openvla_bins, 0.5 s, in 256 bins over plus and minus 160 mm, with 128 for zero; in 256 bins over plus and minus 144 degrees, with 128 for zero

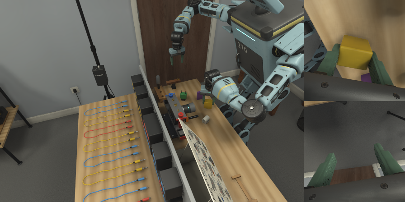R 194 -298 1495, 9 73 68, -95 27 -17, 69. L 367 8 1259, 9 73 68, -95 -14 28, 49. Base. Camera 937, -9 -73 -68

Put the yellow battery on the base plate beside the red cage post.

128 128 128 128 128 128 160 123 108 103 128 128 128 91 128 128 128
